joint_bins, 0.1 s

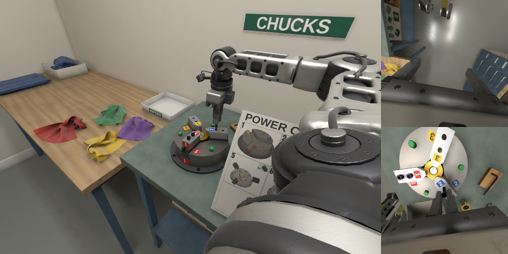R joints 69 94 -70 93 -88 88 -8, 337 -546 1016, 1 0 -100, 11 -99 0, 12. L joints 154 38 -119 95 138 -102 50, 357 188 1307, 0 0 -100, 0 100 0, 110. Torso joints 469. Base. Head -53 36. Camera 93 -70 1358, 49 -65 -58, -79 -61 0

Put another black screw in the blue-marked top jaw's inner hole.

127 128 127 128 128 126 128 1 128 128 128 128 128 128 128 255 128 128 128 128 128 128
